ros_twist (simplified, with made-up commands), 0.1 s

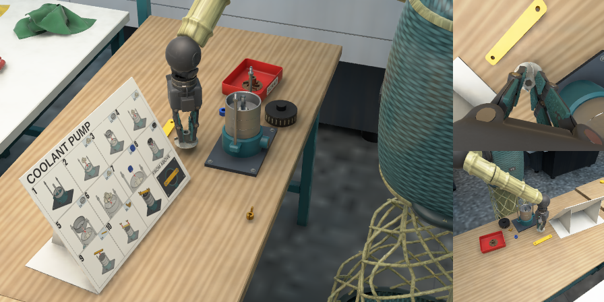R 683 -10 63, 1 -1 -100, -86 -52 0, 20. Camera 122 1357 1131, 25 -75 -61, -95 -31 0

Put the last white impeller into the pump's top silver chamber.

twist: {linear: {x: -0.001, y: -0.001, z: 0.222}, angular: {x: 0.01, y: -0.01, z: -0.04}}
gripper: {position: 0.000}
